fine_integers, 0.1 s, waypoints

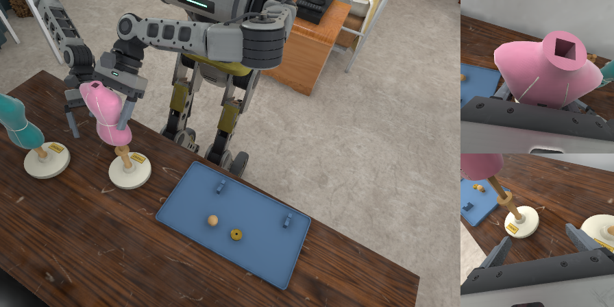R 470 -130 99, 56 54 -63, 70 -72 0, 110. L 504 -19 250, 72 -2 -69, -3 -100 0, 69. Base. Camera 794 389 794, -52 -17 -84, -43 90 8
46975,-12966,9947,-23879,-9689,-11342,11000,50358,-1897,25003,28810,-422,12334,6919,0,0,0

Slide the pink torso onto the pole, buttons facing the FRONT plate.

46959,-12980,9940,-23920,-9617,-11331,11000,50319,-1967,20201,28719,-527,12339,5937,-58,-5,0
